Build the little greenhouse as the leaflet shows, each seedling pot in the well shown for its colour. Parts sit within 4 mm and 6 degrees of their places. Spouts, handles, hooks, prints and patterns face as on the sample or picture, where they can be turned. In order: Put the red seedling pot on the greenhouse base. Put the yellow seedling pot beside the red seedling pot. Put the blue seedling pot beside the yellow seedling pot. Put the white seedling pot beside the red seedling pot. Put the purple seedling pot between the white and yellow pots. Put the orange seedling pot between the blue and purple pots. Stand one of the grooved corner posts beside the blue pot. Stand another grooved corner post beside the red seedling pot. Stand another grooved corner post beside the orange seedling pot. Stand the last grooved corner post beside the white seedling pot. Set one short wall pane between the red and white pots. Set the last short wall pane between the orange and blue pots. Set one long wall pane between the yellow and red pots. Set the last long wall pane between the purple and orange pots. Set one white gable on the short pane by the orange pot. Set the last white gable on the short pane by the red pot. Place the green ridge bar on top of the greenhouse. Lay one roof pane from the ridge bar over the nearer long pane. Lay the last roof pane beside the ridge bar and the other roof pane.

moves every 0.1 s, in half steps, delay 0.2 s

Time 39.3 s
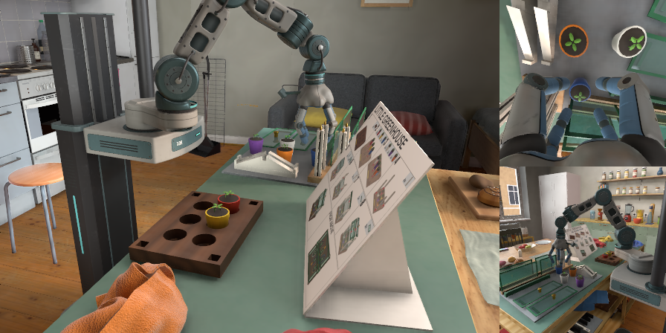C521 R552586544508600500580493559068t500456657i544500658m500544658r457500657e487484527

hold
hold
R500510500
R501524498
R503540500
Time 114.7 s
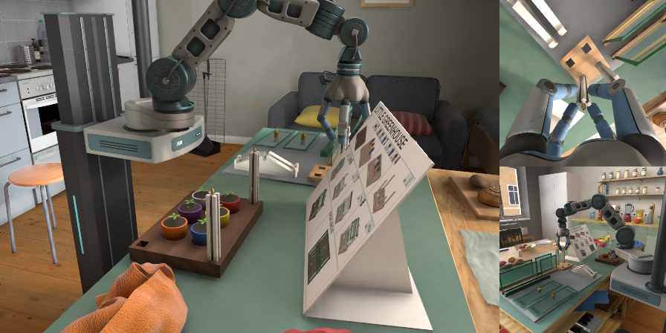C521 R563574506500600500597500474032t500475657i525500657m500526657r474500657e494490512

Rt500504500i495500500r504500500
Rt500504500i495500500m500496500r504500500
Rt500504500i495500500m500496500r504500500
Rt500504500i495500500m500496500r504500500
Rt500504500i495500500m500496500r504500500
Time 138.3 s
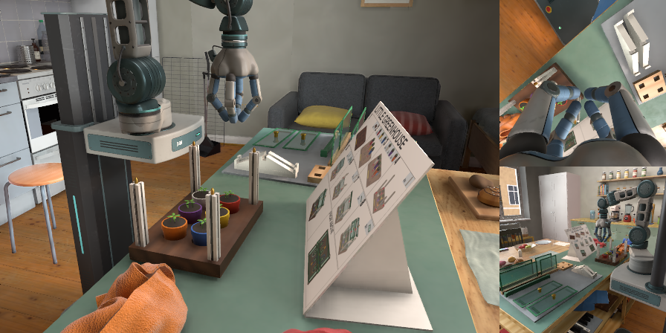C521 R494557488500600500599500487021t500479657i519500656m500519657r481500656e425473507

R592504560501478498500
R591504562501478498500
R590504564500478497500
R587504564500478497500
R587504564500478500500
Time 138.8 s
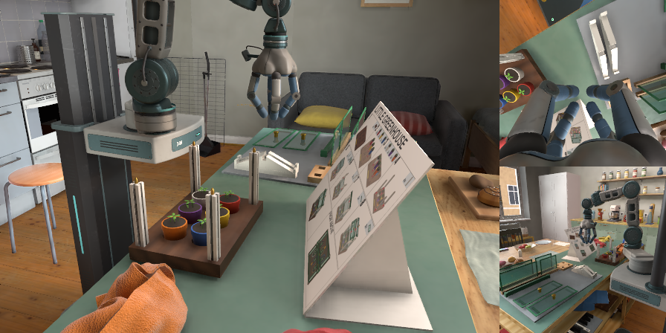C521 R518558504499600500600501507025t500478657i522500657m500522657r478500657e447473508

R589506565500478500500
R589506565500480500500
R586508566500480497500
R586510566500482497500e579528531
R584514564500484497500
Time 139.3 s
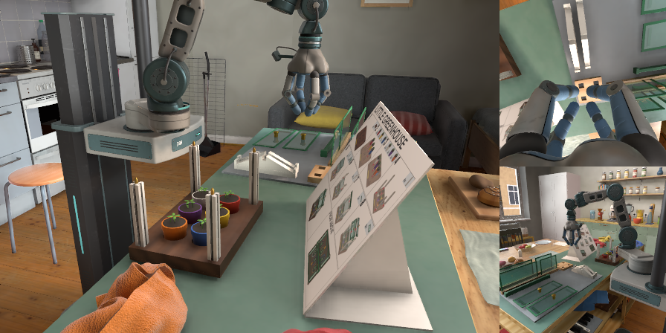C521 R541559521499600500597501526025t500478657i522500657m500522657r478500657e469477515

R581520562501484498500
R570528557501486498500
R558534545501490498500
R537534527
R519532514500498497500
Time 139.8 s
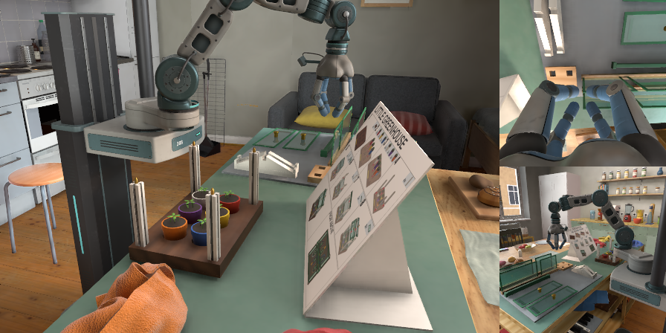C521 R562565537499600500592501540025t500478657i522500657m500522657r478500657e490485524

R506520505
hold
R498500499500500500500
hold
hold
R502508507
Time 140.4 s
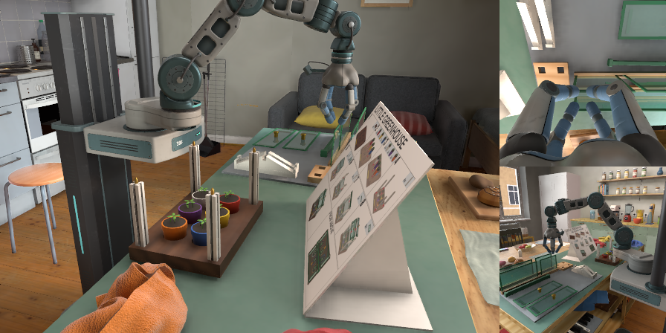C521 R565570540500600500591500541025t500478657i522500657m500522657r478500657e496489527

R505516514503500500500
R509528524504500498500
R510536530505500496500
R511540535504500498500
R511536533
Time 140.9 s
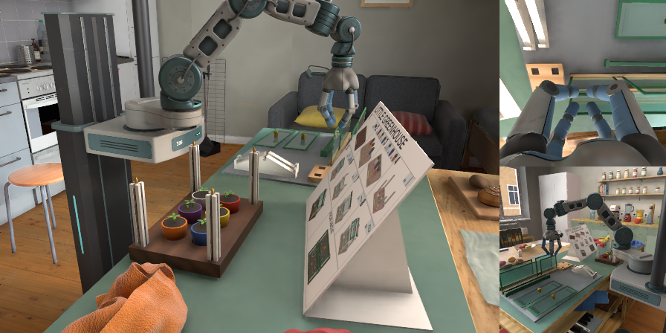C521 R567574543501600502591498541025t500478657i522500657m500522657r478500657e498490528

R508528526
R505520516
R501510508
hold
hold
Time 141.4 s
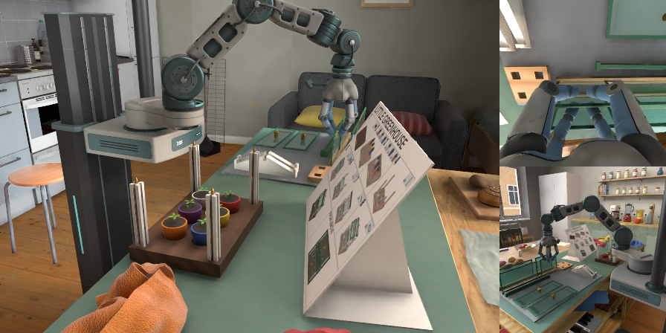C521 R569582550501600503591497541025t500478657i522500657m500522657r478500657e502493531

Rt500505500i495500500m500495500r505500500
R499500502
Rt500505500m500495500r505500500
Rt500505500i495500500m500495500r505500500
Rt500505500i495500500m500495500r505500500
Rt500505500i495500500m500495500r505500500
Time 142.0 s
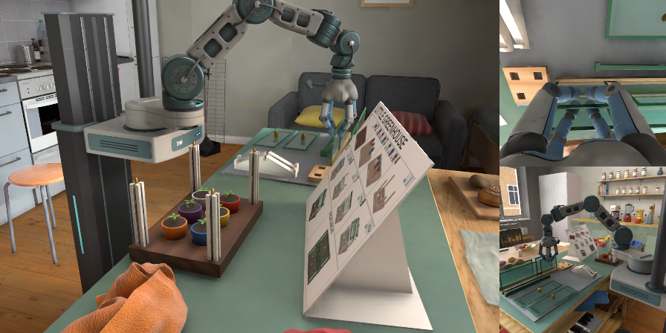C521 R569582551502600503591497541016t500482657i518500657m500518657r482500658e502493532

Rt500505500i495500500m500495500r505500500
Rt500501500i499500500m500499500r501500500
Rt500506496i491500495m500491495r509500495
Rt500511493i483500490m500482489r518500489
Rt500515491i478500486m500477485r523500485
Rr521500487
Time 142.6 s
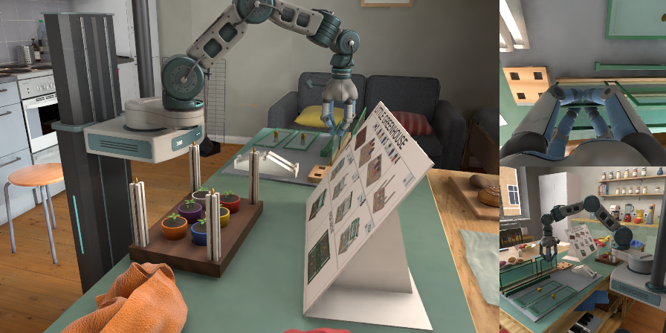C521 R569582551502600503591497541007t500487658i513500658m500513658r486500658e502493532

Rm500479487
Ri480500488
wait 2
R500484500496500502500
R500468500493500502500
R499458502
R497454498
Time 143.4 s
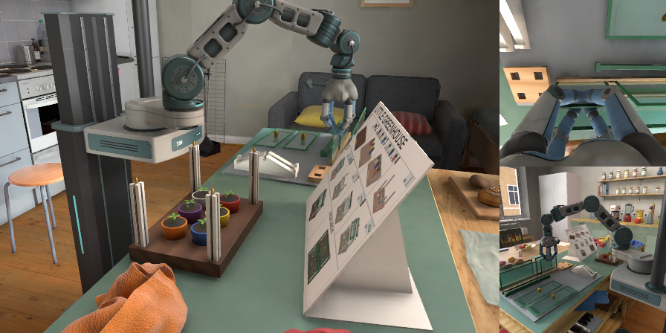C521 R569581550501600502591498541004t500489657i511500656m500511657r488500657e502493532

R491448488499506502500
R481444479499512502500
R461442462500518500500
R444444441500526500500
R431450429500532500500
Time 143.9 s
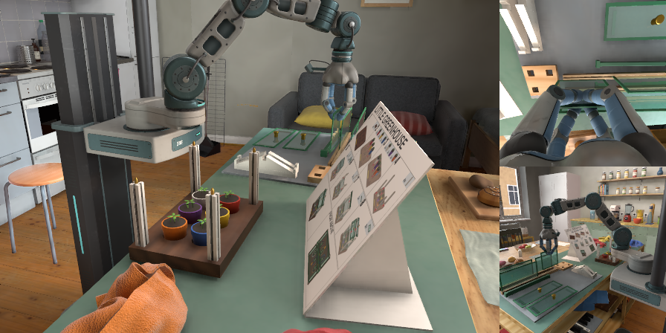C521 R568570549500600500592500539004t500489657i511500656m500511657r488500657e498489532

R428458425502536501500
R427466427502538501500e425476450
R430470426500540503500
R432474430499540502500
R434474434499538502500
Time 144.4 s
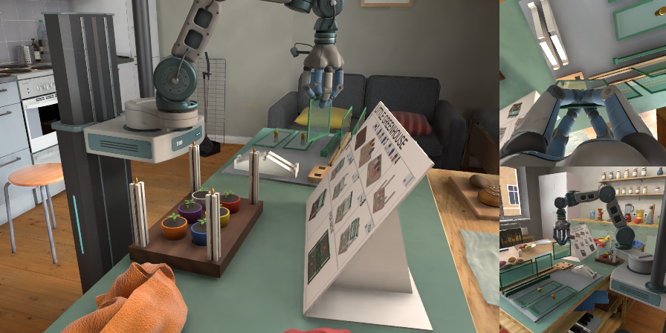C521 R550557531501600500600499509004t500489657i511500656m500511657r488500657e479479520

R436476435500538503500
R437476434502540501500
R439478435500540500500
R437478437499538502500
R437478437499538502500
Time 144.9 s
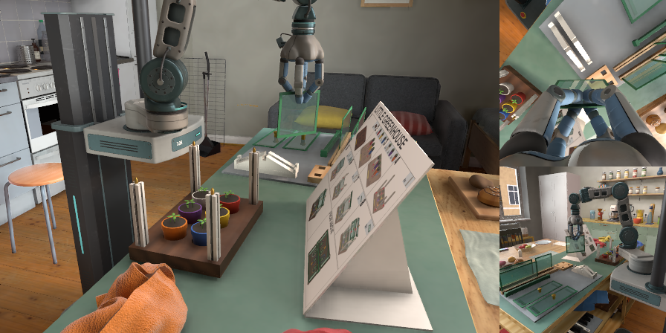C521 R533550513500600500596500474004t500489657i511500656m500511657r488500657e461475512

R439478435502538501500
R435476433500540500500
R434476431499540502500
R431476429499540502500
R428476425502538501500
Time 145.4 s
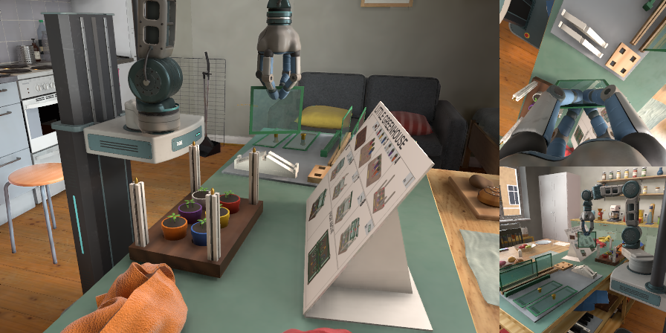C521 R516544496501600500581499442004t500489657i511500656m500511657r488500657e445473508

R424478422500536500500
R422482420499534502500e455500494
R427492427499528502500
R439502435500522500500
R458514456500516500500
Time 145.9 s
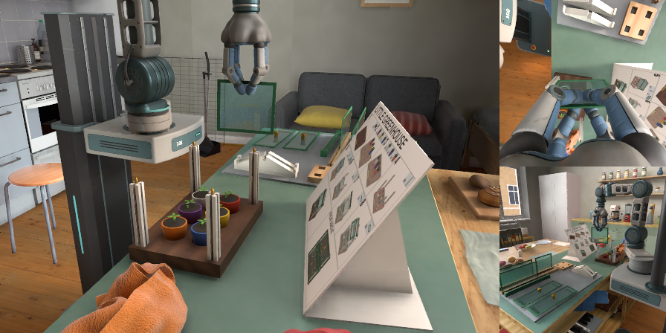C521 R497539477501600500557500418004t500489657i511500656m500511657r488500657e431473508

R478522476
R492516491499504502500
hold
hold
hold
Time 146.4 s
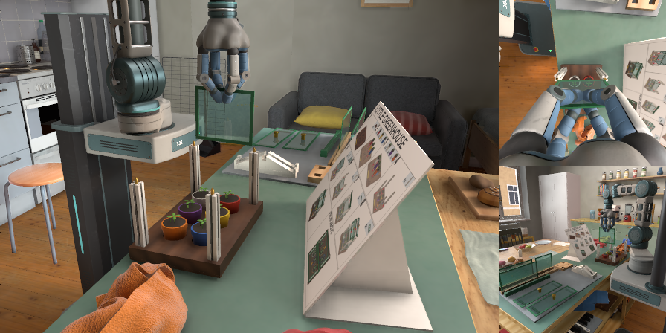C521 R487541466501600500547500412004t500489657i511500656m500511657r488500657e427473507

hold
R498508499
R498514499500502500500
R497518500
R499516502
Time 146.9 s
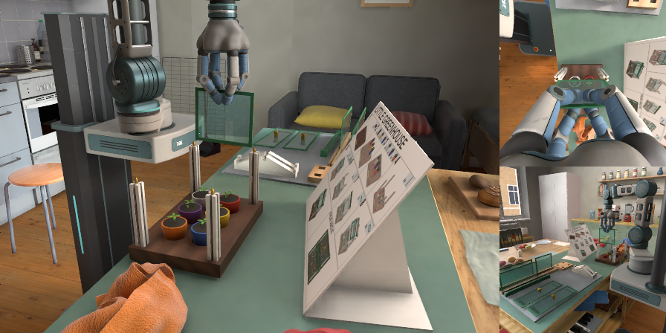C521 R487542467500600500546500411004t500489657i511500656m500511657r488500657e427473507

R503510500
R505504496
R504506498
R502510501
hold
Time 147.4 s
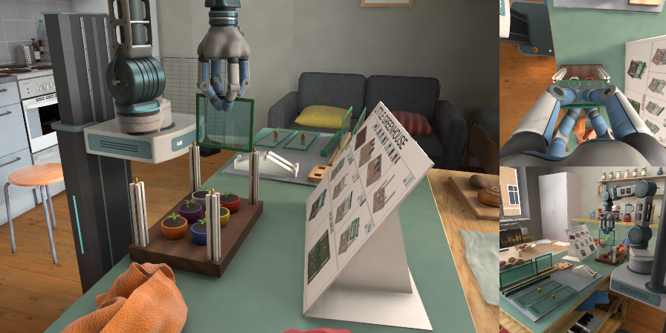C521 R487546466500600500545500411004t500489657i511500656m500511657r488500657e428473506

R500502500
hold
hold
R497514500
R496528502498500499500
R496548502500500497500
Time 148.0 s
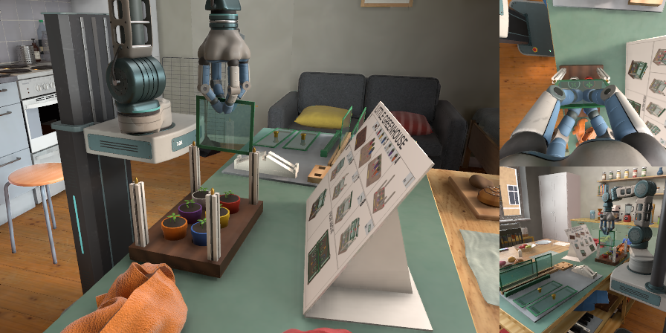C521 R487547466500600500545500411004t500489657i511500656m500511657r488500657e428473506

R496562502500500497500
R497574500500500497500
R499576502498500496500
R499564502
R499548502
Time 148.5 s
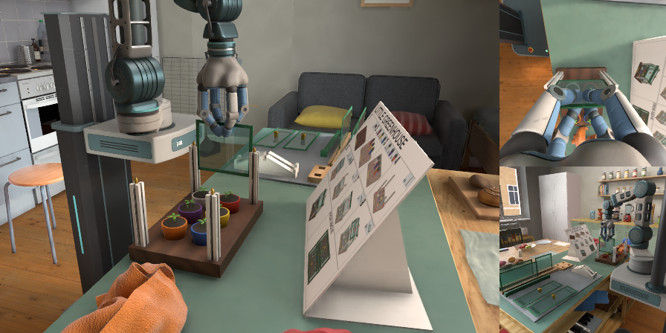C521 R486563467502600499545499411004t500489657i511500656m500511657r488500657e429473505

R500540500
R500538500
R500530500
R500520500
R499510502
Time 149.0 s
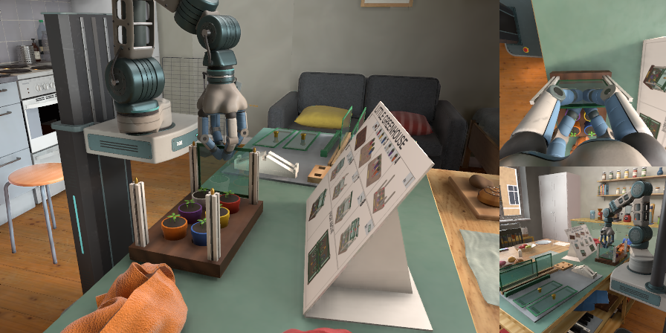C521 R486575467503600499545498411004t500489657i511500656m500511657r488500657e433473502

hold
R500500500
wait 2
Rt500506496i490499494m500489494r511499494
Rt500501500i499500500m500499500r501500500
Rt500498500i502500500m500502500r498500500
Rt500496500i504500500m500504500r496500500
R500502500t500493500i507500500m500507500r493500500
Rt500492500i508500500m500508500r492500500
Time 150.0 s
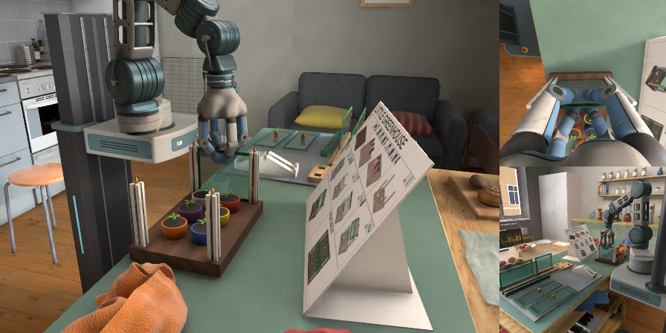C521 R486577467503600499545498411008t500487657i513500657m500513657r486500657e434473502

Rm500506500r494500500
Rt500498500i502500500m500502500r498500500
hold
hold
hold
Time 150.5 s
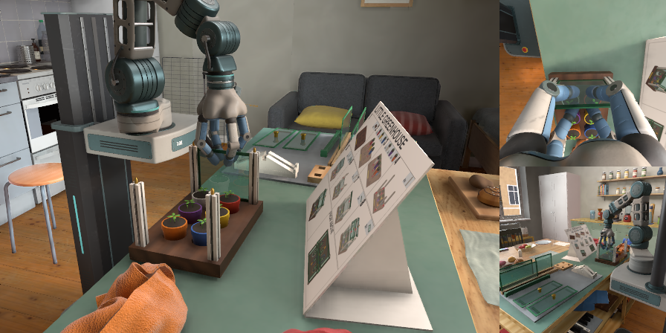C521 R486577467503600499545498411023t500479657i521500657m500521657r479500657e434473502

hold
R500484500502500504500
R500468500504500505500
R502454501502500504500
R503448502500498503500t500498500i502500500m500502500r498500500e481498509
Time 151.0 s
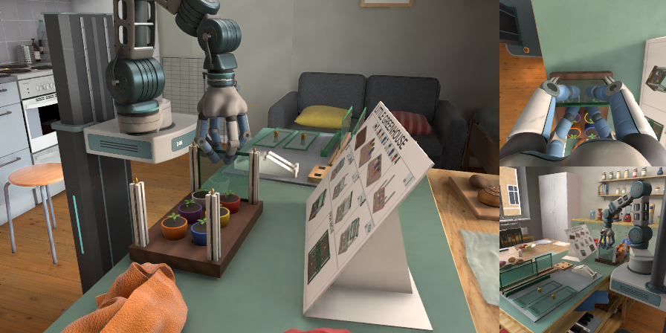C521 R486576467502600499545498411022t500479657i520500657m500520657r479500657e434473502

R518448513500492500500
R534456525500486500500
R558466543500478500500
R576476556500472500500
R583486563500466500500
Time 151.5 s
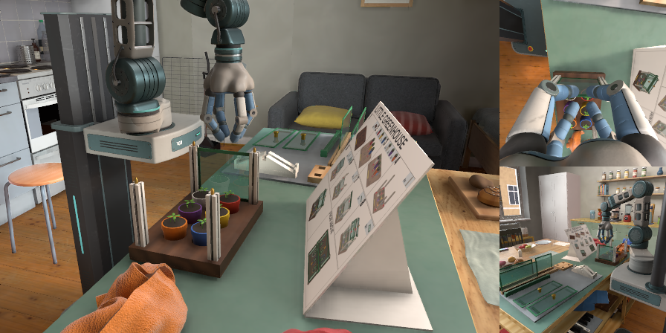C521 R491563470500600500552500414026t500477657i522500657m500522657r478500657e431473504

R583492563500464500500
R579496561500462500500
R577498557500462500500
R573500553500462500500
R570500554500462500500
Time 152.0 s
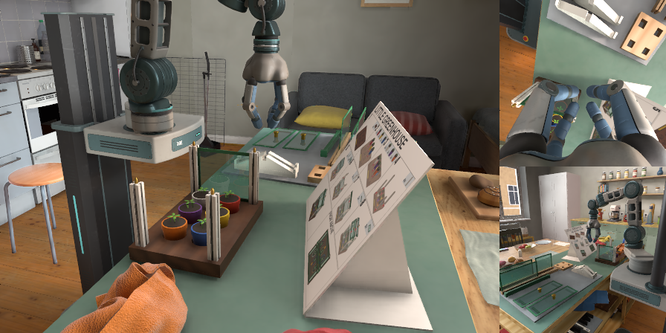C521 R512560486500600500576500435026t500477657i522500657m500522657r477500657e444473505

R568500553501462498500
R568500550501462498500
R566502549501462498500
R568502550500462500500
R567500551498462499500
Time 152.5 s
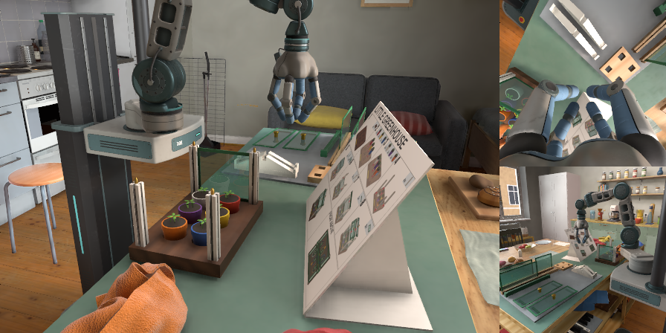C521 R530560500500600500594500465026t500477657i522500657m500522657r477500657e460475508

R568500553498462499500
R568502553501462498500
R571502552501462498500
R574504554501462498500
R578506560498462499500
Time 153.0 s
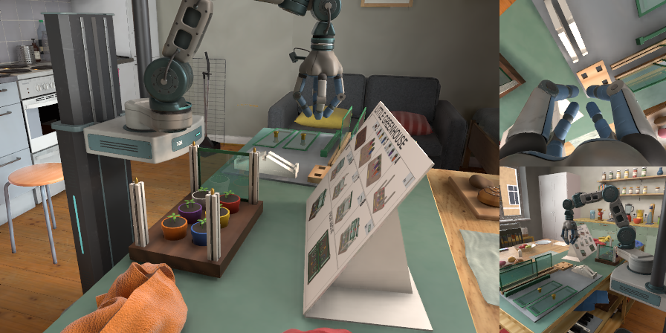C521 R546560512500600500600501495026t500477657i522500657m500522657r477500657e476479513

R583510563498462499500e576540536
R584514564498464499500
R576524558501470498500
R567530551501476498500
R544534532501486498500
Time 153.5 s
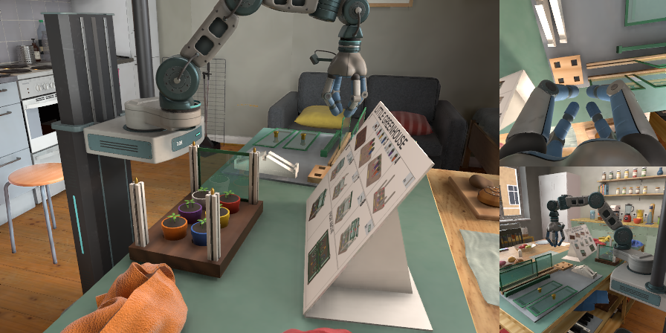C521 R569562529499600500595501532026t500477657i522500657m500522657r477500657e496488522

R523530517500492497500
R509518504
R502506501
R500500500500500500500
hold
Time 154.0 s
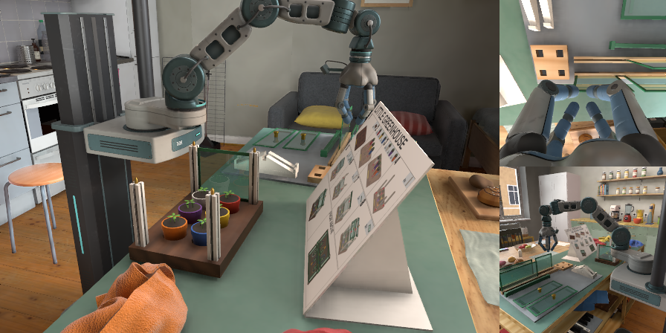C521 R577569536500600500591500541026t500477657i522500657m500522657r477500657e506495528

hold
R502514507501500498500
R505528514504500498500
R508546523506500499500
R510558530504502498500
R512564534
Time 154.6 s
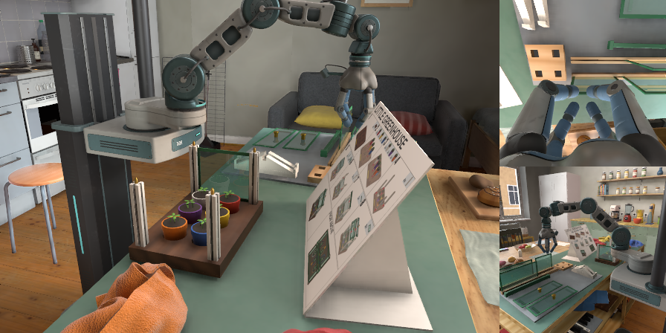C521 R578573537501600502591499541026t500477657i522500657m500522657r477500657e507496528

R511562535501500498500
R510548527
R507532518
R501516508
hold
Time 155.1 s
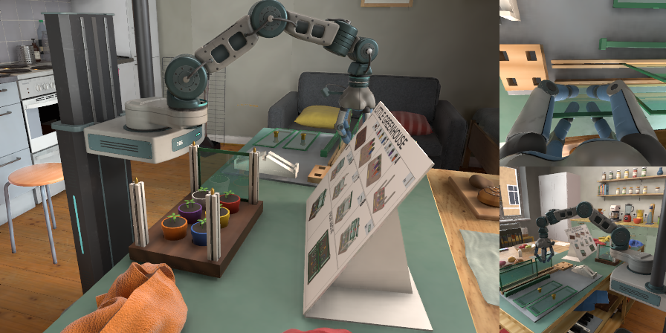C521 R581588545501600503591498541026t500477657i522500657m500522657r477500657e511502532

R497500500
hold
hold
Rt500504500i496500500m500496500r504500500
hold
Rm500496500r504500500
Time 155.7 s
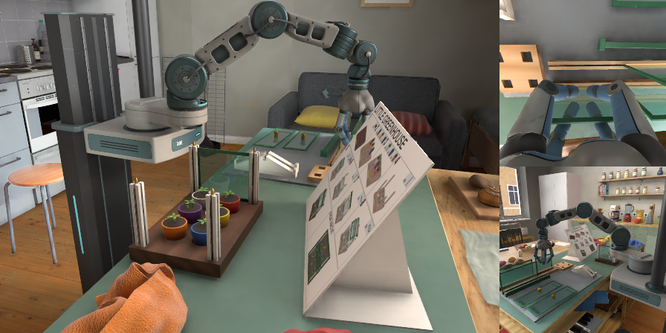C521 R581589546502600503591497541026t500477657i522500657m500522657r477500657e512502532

Rt500504500i496500500m500496500r505500500
Ri496500500m500496500
Rt500504500m500496500r505500500
Rt500504500i496500500m500495500r505500500
Rt500504500i496500500m500495500r505500500
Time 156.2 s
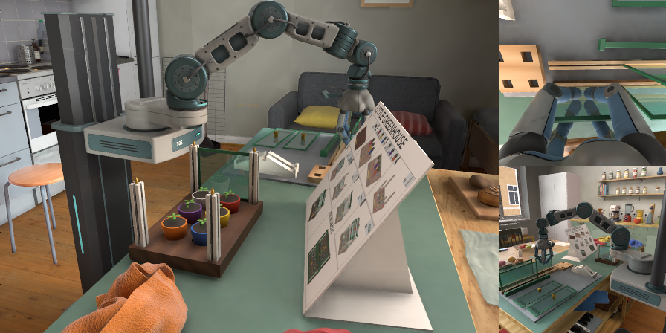C521 R581589546502600503591497541014t500484657i516500657m500516657r484500657e512502532

Rt500502500i496500500m500495500r502500500
Rt500502499i496500498m500496498r505500498
Rt500507495i488500493m500488492r513500492
Rt500513492i481500488m500480487r521500487
Rt500513492i480500487m500479486r522500486
Rm500480488r520500487
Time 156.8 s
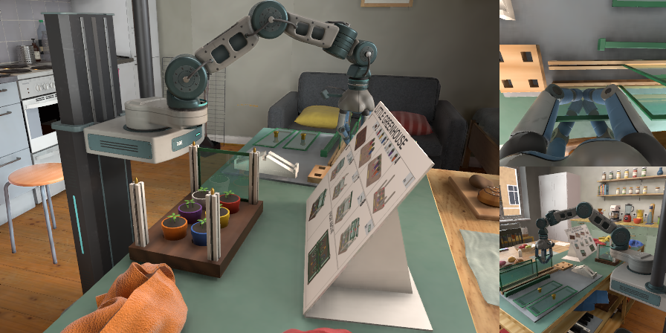C521 R581589546502600503591497541006t500487656i513500657m500512657r488500657e512502532

Rt500512494
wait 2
R500484500496500502500
R499470502493500502500
R500458503
R498454499
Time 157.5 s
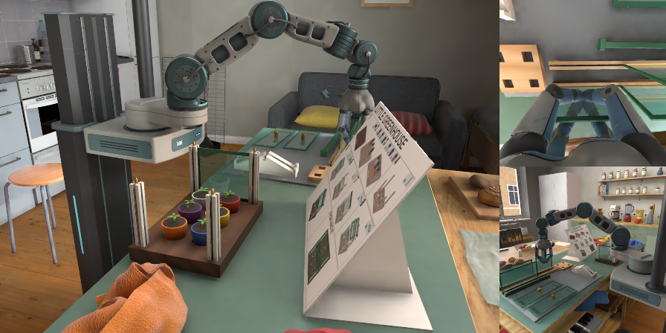C521 R581588546501600502591498541004t500488656i512500656m500511656r489500656e512502533

R493452485499502502500
R485450474499506502500
R471450449500512500500e464472464
R457450426500516500500e452468450
R449456410502520501500
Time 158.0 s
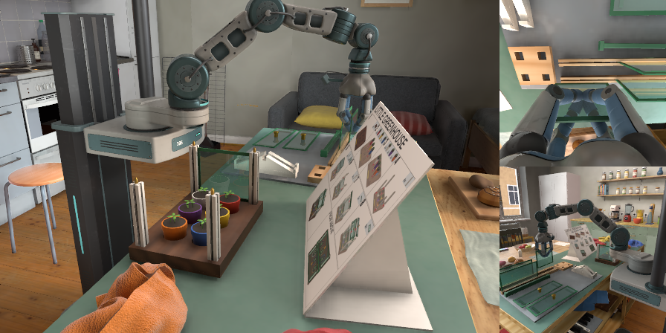C521 R579576544500600500592500539004t500488656i512500656m500511656r489500656e509498533

R448462409502522501500
R446468408500522500500
R444470404499524502500
R443472401499526502500
R445472403500528503500
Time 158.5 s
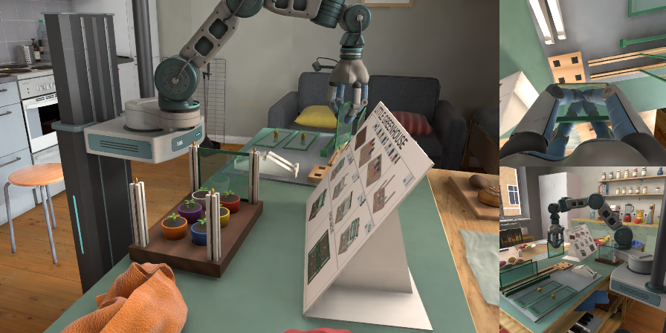C521 R567566522501600500597499523004t500488656i512500656m500511656r489500656e495489519

R444472404502530501500
R444474404500532500500
R444474404500532500500
R441474405499532502500
R438476405499532502500
